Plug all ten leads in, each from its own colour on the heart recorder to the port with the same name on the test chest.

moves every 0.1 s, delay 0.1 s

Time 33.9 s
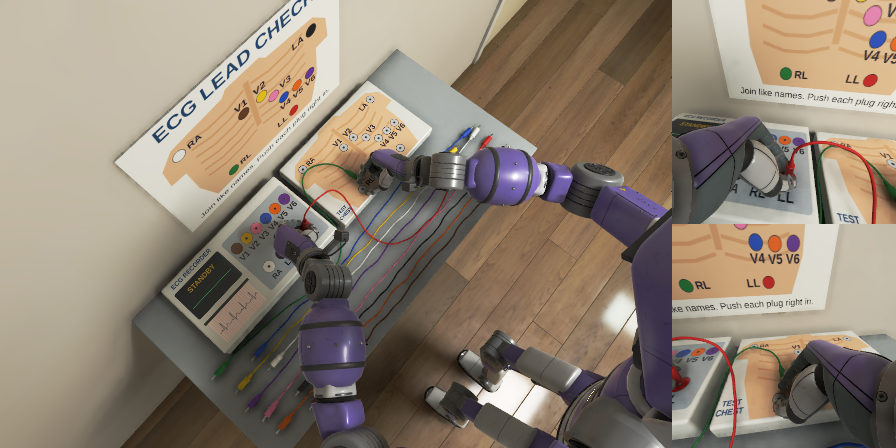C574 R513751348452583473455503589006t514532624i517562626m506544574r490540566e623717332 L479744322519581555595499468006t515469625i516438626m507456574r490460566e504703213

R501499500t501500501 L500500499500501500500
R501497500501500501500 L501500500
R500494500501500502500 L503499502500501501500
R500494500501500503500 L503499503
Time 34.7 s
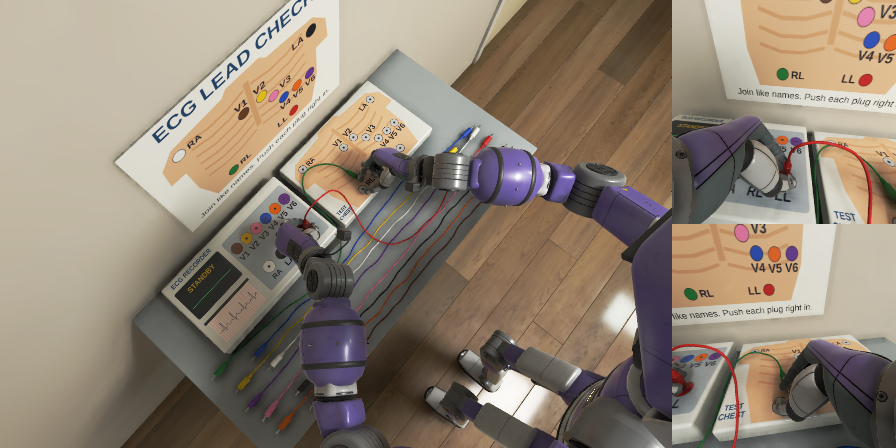C574 R513748348449582474455500589006t515532625i516562626m506544574r490540566e624717332 L480744323519582554594500467005t515468625i516438626m507456574r490460566e504703213

hold
hold
L498500500t499496501i500506500
L497500500
Lt500495500i501507499
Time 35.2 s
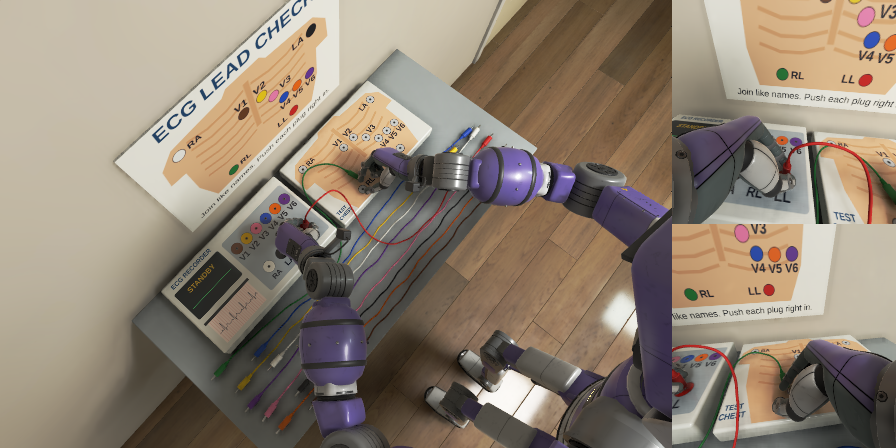C574 R513748348449582474455500589006t515532625i516562626m506544574r490540566e624717332 L479744323520582554594500467003t515466625i516441626m507456574r490460566e504703213

Lt501494498i501507498
Lt502483493i503518493m500500498r500500498
Lt503473488i505527487m500500497r500500497
Lt504470486i506530485m500500497
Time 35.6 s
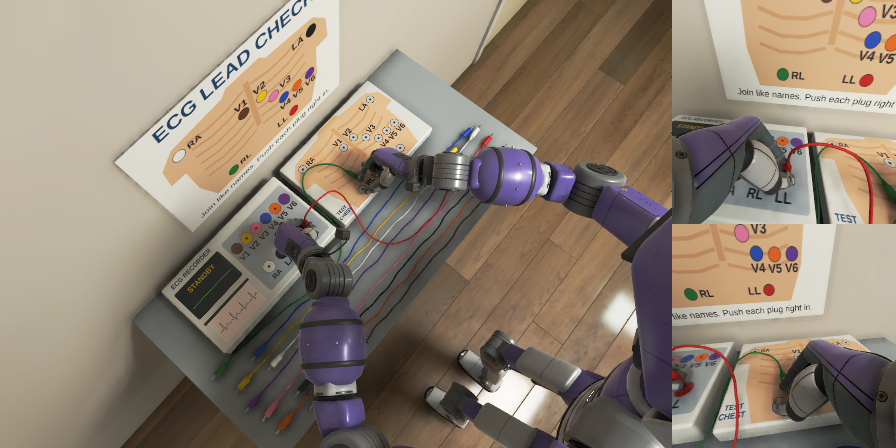C574 R513748348449582474455500589006t515532625i516562626m506544574r490540566e624717332 L479744323520582554594500467000t515465624i516443626m507456573r490460565e504703214

Lm500500497r500500497
Lt503478492i504523490m500500497r500500497
L500501499502500500500t501487496i502515495m500500497
L499503498504500499500m500500497r500499497
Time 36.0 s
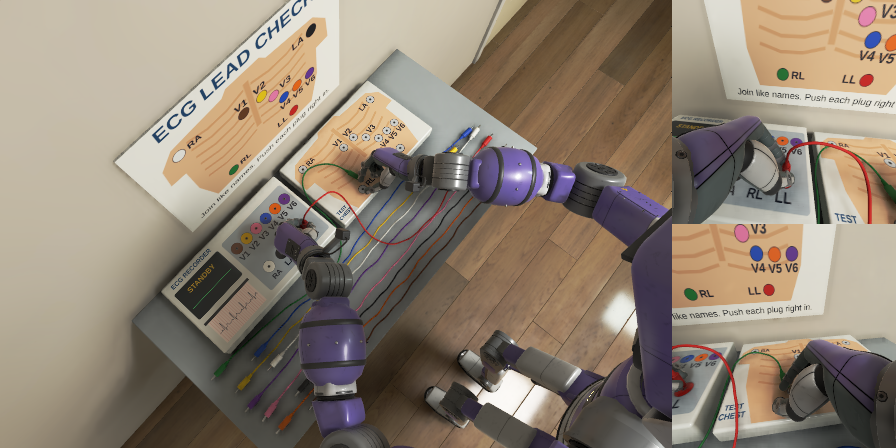C574 R513748348449582474455500589006t515532625i516562626m506544574r490540566e624717332 L479744323520581555594500467000t515464624i516443626m507456569r490460561e504703214

L499505497504500498500t502486495m500500497
L500506497503500498500t502483494i503518493m500500497r500499497
L500507498t502480492i504520491m500500497
L500509499t502477491i504523489r500499498
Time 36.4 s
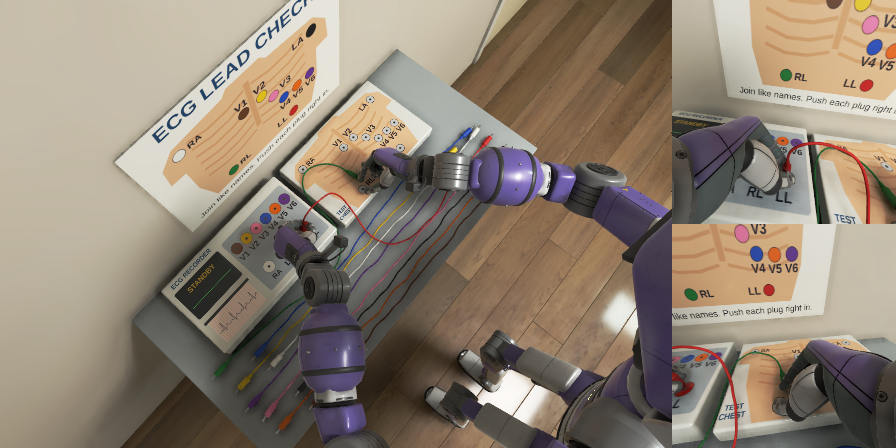C574 R513748348449582474455500589006t515532625i516562626m506544574r490540566e624717332 L479745323521578559594500466000t516464624i516443626m507456565r490459558e504705211

L501511498t502474489i505525487m500499498
L501512498t501472488i503528486r500499499
L500512498t502471487i504529485r500499499
L501513498
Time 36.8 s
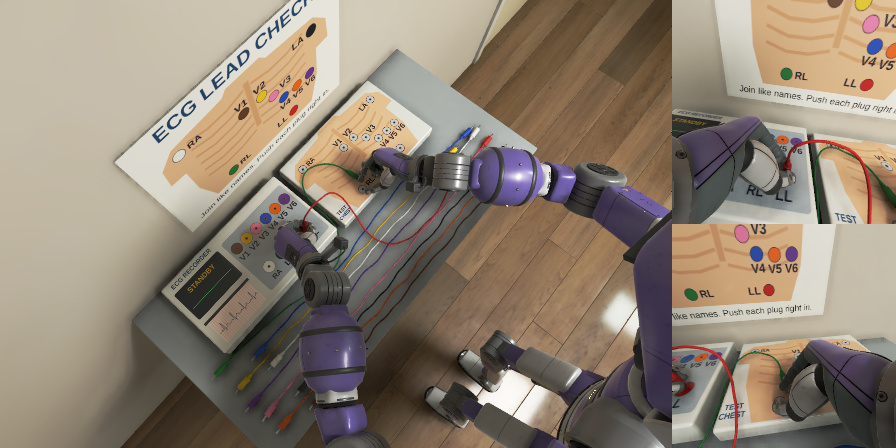C574 R514748348449582474455500589006t515532625i516562626m506544574r490540566e624717332 L479746323521577560594501466000t517464624i517444626m507455563r490457556e505705211

L501513498
hold
hold
Rt500499500i499501500 L500504499t500478491i504522490
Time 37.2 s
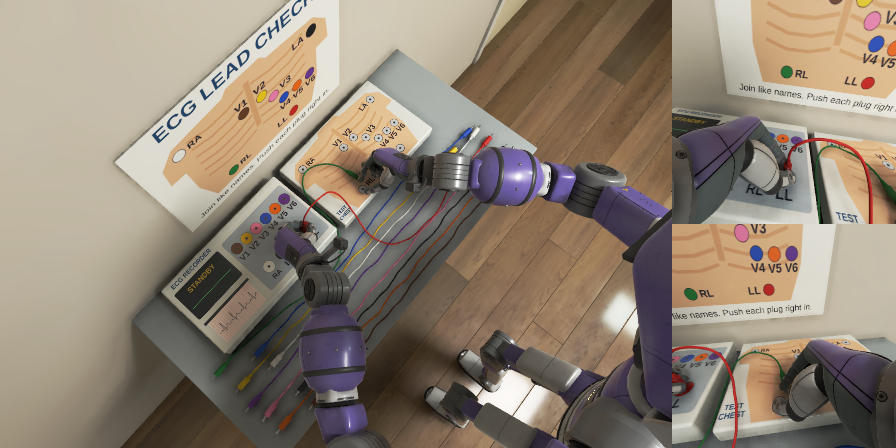C574 R514748348449582474455500589006t515532625i516562626m506544574r490540566e624717332 L479747323521577560594501466000t517464624i516444625m507455563r490457556e505706211

L500499499t500492498i501508498
L500498499t500501500i500499500
R500499500 L500499499500500500500t500501500
R500498500 Lt501501499i500499499
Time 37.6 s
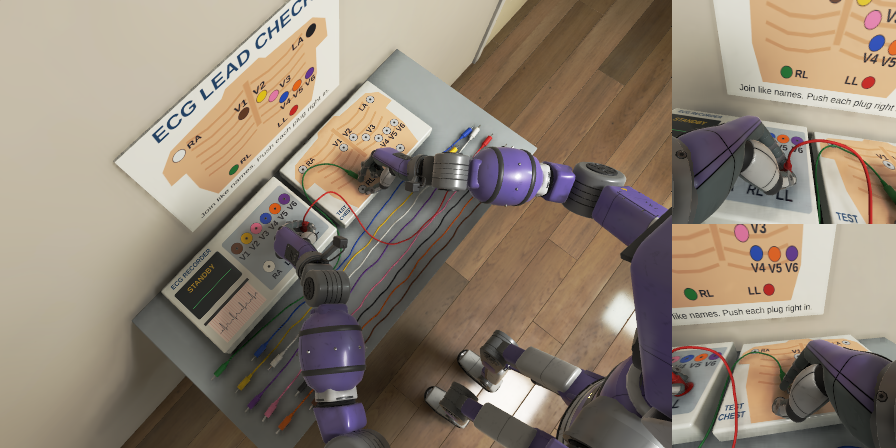C574 R513748348449582474455500589007t514531625i515563626m506544574r490540566e624717332 L479746323521578559594500467002t517466625i516442626m507455563r490457556e505705211

R500496500 L499499498t500502499i499499499
R500493500500501500500 L498495494t500503500i499498500
R500491500500502500500 L497491490
R500488499500503499500 L495488486499501501500t500501500i500498500m500500502r500501502
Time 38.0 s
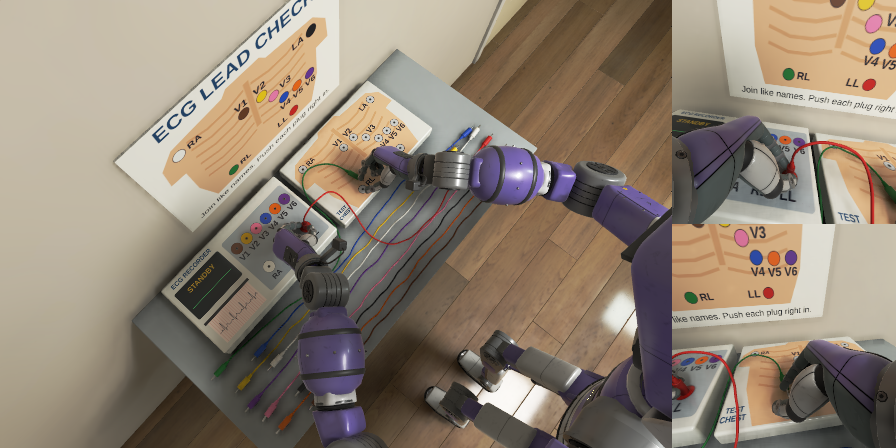C574 R513746348449582475456500590007t514531625i515563626m506544574r490540566e624717332 L478745321521578559594500467006t517468624i515440626m507455563r490457556e504705210

R499487500500505498500 L492486483498502502500t499500500m500501505r500501505e491487484
R498490501500507498500 L488486479496504505500t498499500m500503506r500501505e490483482
R498493501500509497500 L485488476493507509500m499501506r500501505e491481481
R498495501500510497500 L484489474491509511500r500501505e492480481
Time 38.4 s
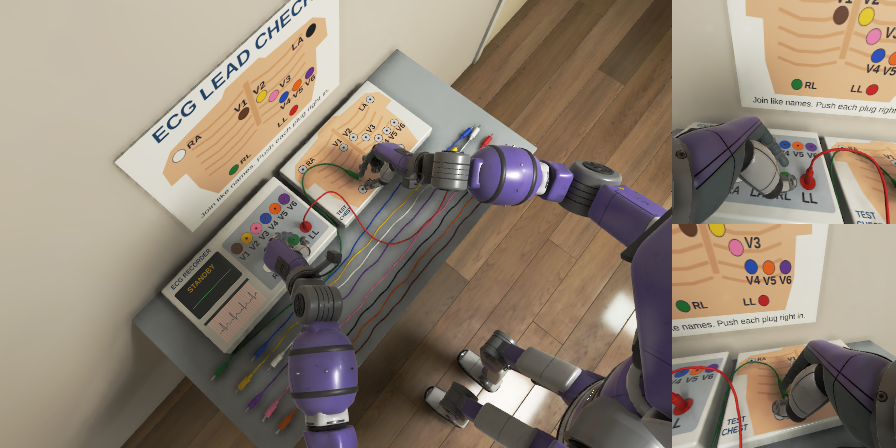C574 R513741349449583479464501593007t514531625i515563626m506544574r490540566e622716332 L474739312518582555593504463005t516468624i516438625m507457568r490458560e501700203

R498497502500511497500 L482489472490510513500m500499504r500501505e492480480
R497499503500511496500 L482490472490510513500m500500502r500501503e493481480
R497498503500511496500 L482490472490510513500m500500502
R497497502500511497500 L483489473490510513500m500500502
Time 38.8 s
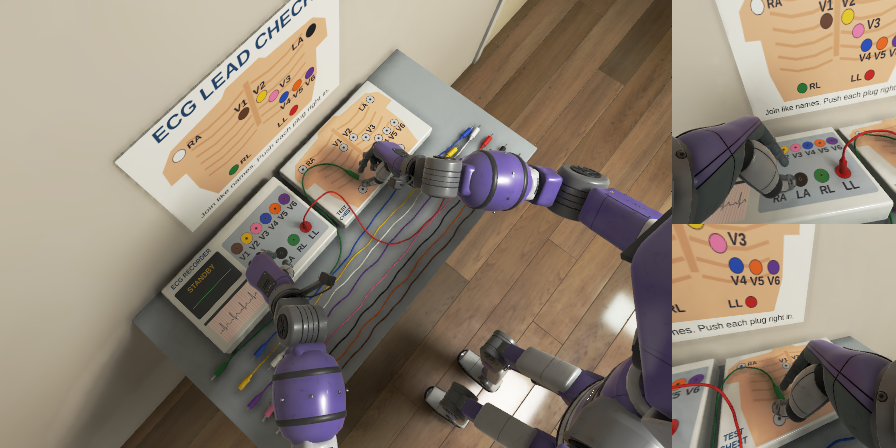C574 R512740350450586487480503598007t514531625i515563626m506544574r490540566e616717330 L466735299508591540584515448005t515468624i516438625m506457572r490460566e498692194

R497497502500511497500 L483490473490510513500
R497498502500511496500 L482491472490510513500
R497499502500511496500 L482493472490510512500
R497499502500511497500 L482498472490510513500
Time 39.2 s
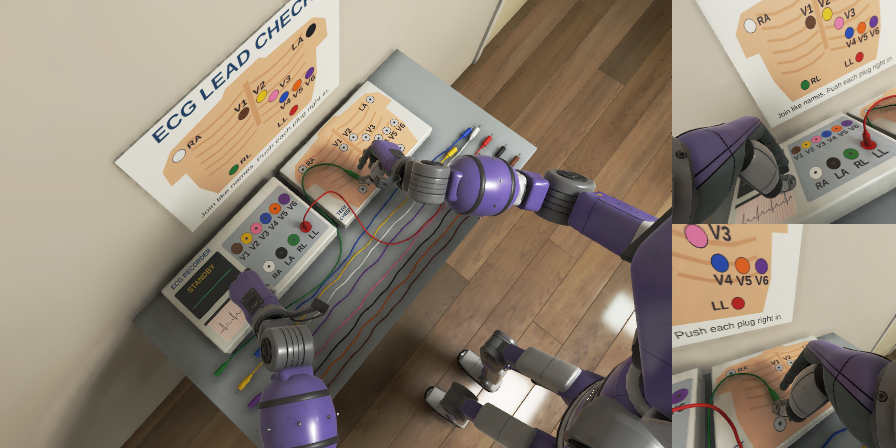C574 R511739351453588495497504600007t514531625i515563626m506544574r490540566e608716328 L457731287494597525571522433005t515468624i516438625m506457574r490460566e497685186

R497500502500510497500 L483504472490509513500
R497501502500510497500e485493496 L482507472490509513500
R498501502500510497500 L482509471490510513500
R498501502500510497500 L483510472490510513500
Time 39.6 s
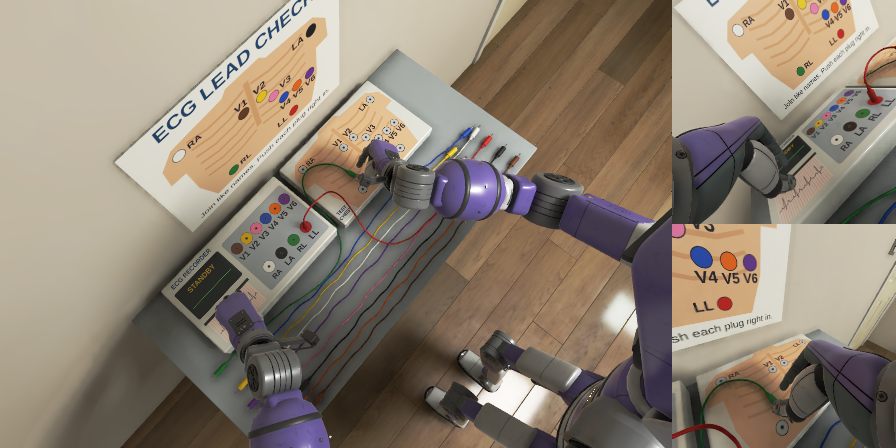C574 R510739353457590502513504599007t514531625i515563626m506544574r490540566e601714325 L449732274478597512556523420005t515468624i516438625m506457574r490460566e498681179

R497501502500510496500 L483512472490510513500
R497501502500510496500 L482511472491509513500
R497502502500510497500 L483512471490509513500
R498501502500510497500 L483511471490510513500
